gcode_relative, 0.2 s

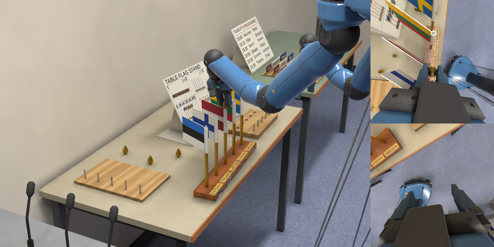R 518 -373 1033, 0 0 -100, 0 -100 0, 94. L 641 10 1065, 6 -41 -91, -98 -22 3, 23. Base. Camera -639 1588 1865, 63 -66 -40, -73 -69 -1

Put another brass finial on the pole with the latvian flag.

T2 G91 G1 X0.0 Y0.0 Z0.0 A0.0 B0.0 C0.0 S45.5
